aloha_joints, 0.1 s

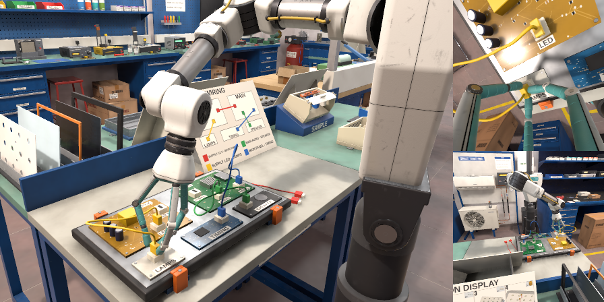R joints 95 18 -120 105 -101 45 76, 413 90 925, 10 28 -96, -96 -23 -17, 16, tips 0 -19 198, 4 2 195, -16 10 198. Torso joints 480. Base. Camera 35 579 1377, 39 -84 -37, -90 -43 2
[1.650, 0.322, -2.091, 1.834, -1.755, 0.790, 1.325, 0.09, 0.000, -0.019, 0.198, 0.004, 0.002, 0.195, -0.016, 0.010, 0.198, 0.480, 0.000, 0.000, 0.000]

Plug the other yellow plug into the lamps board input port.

[1.690, 0.245, -2.087, 1.768, -1.612, 0.903, 1.265, 0.08, 0.000, -0.019, 0.198, 0.003, 0.002, 0.194, -0.015, 0.008, 0.198, 0.479, 0.000, 0.000, 0.000]
